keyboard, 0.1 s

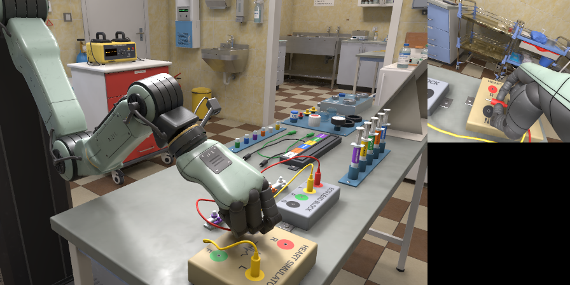R 65 320 489, 28 95 12, 64 -9 -77, 0, tips 23 42 128, 25 67 130, 8 54 75, -14 51 68. Base. Camera 375, 0 33 94, 100 -1 0

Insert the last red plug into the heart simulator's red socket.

> d2 r6 s1 k3 q4
